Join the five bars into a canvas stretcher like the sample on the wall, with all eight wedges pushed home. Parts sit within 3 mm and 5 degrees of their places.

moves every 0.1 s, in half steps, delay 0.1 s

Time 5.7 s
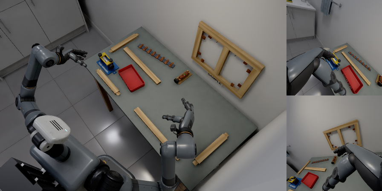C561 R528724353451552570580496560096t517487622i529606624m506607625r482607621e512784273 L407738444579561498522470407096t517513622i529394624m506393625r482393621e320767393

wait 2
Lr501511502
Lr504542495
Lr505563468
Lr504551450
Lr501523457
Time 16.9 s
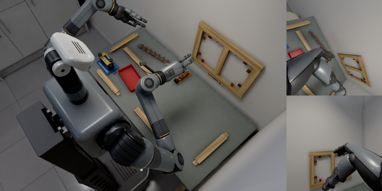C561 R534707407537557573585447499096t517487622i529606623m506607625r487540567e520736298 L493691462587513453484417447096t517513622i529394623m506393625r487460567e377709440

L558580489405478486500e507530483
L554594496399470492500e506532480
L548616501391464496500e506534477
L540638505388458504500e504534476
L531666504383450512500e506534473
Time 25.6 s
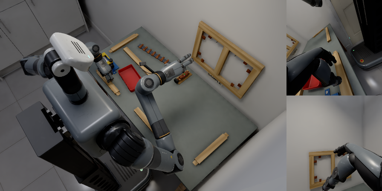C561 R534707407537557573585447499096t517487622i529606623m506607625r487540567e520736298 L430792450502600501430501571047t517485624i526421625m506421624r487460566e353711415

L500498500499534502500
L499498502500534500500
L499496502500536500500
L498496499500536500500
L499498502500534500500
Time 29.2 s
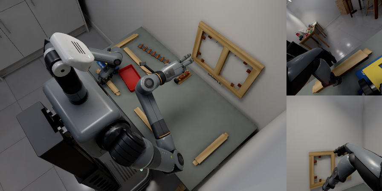C561 R534707407537557573585447499096t517487622i529606623m506607625r487540567e520736298 L430799450503600501579497562047t517485624i526421625m506421624r487460566e376709440

L500518500
hold
hold
Lt500497500i500503500m500503500
Lt500491500i499508500m500508500
Lt500488500i499512500m500512500
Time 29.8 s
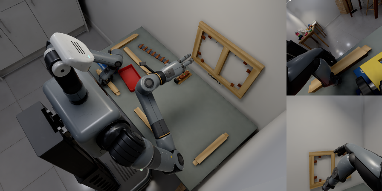C561 R534707407537557573585447499096t517487622i529606623m506607625r487540567e520736298 L431803450503600501579497562046t517485624i526422625m506422624r487460566e378711440

Lt500497500i500501500m500501500
Lt501488497i500505499m500505498r500500498
Lt502474492i499511497m500510496r500500497
Lt503466487i499518495m500516494r500500497
Lt503469488m500516494r500500497
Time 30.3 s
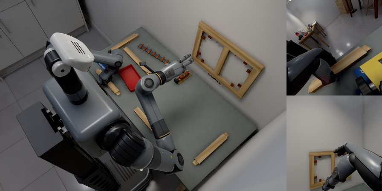C561 R534707407537557573585447499096t517487622i529606623m506607625r487540567e520736298 L431803450503600501579497562030t517475623i526428625m506428624r487460565e378711440

Lt504467487i498520494m500519493r500500497
Lr500500497
Lr500500497
Lt505469488i499518495m500517494
R501502498497500501500 Lt505470489r500499498
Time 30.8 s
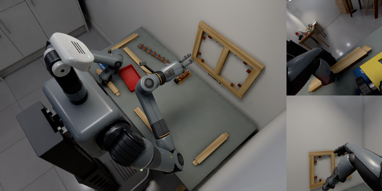C561 R534707407537557573585447499096t517487622i529606623m506607625r487540567e520736298 L431803450503600501579497562029t516474623i526429624m506429624r487460560e378711440

R503510499494498501500 Lt504471490i499517496m500516495r500499498
R503520499489496502500e492504494 Lm500515495
R506532499482494502500e486508493 Lt503472490i499516496r500499499
R505544496475492505500e485510490 Lt503473491m500514495
R506554495471490507500e482512488 Lt503474492i499515496r500499499
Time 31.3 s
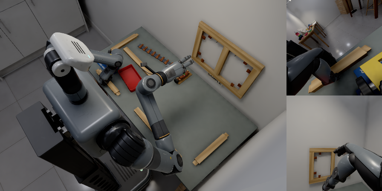C561 R535711407534564569586449505096t517487622i529606623m506607625r487540567e518737297 L431803450503600501579497562029t517475623i526429625m506429624r487459557e378711439

R505562493467486506500e479512485 Lt503475492m500513496r500499499
R500572490464480507500e476512481 Li499514496
R497578486460476509500e471514478 Lt503475492
R492584483459470511500e466514479
R486586478462466510500e464516475
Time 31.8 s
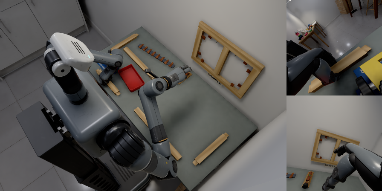C561 R535731404520586548585461535096t517487622i529606623m506607625r487540567e512741292 L431803450503600501579497562029t517475623i526430625m506429624r486457556e378711440

R480590472463462511500e460516473
R475586469468456512500e459514472
R468586466472452512500e454512471
R462580464478450511500e454510471
R458576462485446511500e451506472
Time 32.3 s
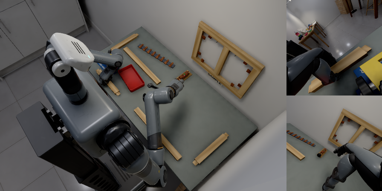C561 R528755396496598520566488574096t517487622i529606623m506607625r487540567e501744285 L431803450503600501579497562029t517475623i526430625m506429624r486457556e378711440

R457568461492446512500e448504469
R455562460500448510500e448502469
R454554461509450508500e448502469
R454546464514452507500e447500471
R458536466521458505500e448496474
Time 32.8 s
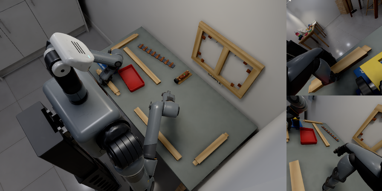C561 R515774384479597509523496597096t517487622i529606623m506607625r487540567e487746276 L431803450503600501579497562029t517475623i526430625m506429624r486457556e378711440

R459530467528462502500e446492473
R464524471530468499500e449490475
R470518472532476495500e451488476
R475512476534482492500e451488476
R480508476536486490500e454488478
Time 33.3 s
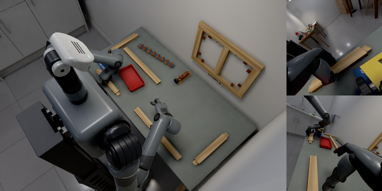C561 R504782377474593526490471595096t517487622i529606623m506607625r487540567e472743269 L431803450503600501579497562029t517475623i526430625m506429624r486457556e378711439

R486504478533492491500e459486482
R492502480530498489500e461484483
R495500479526500486500e464484485
R498498482525502485500e467486487
R501498484521504487500
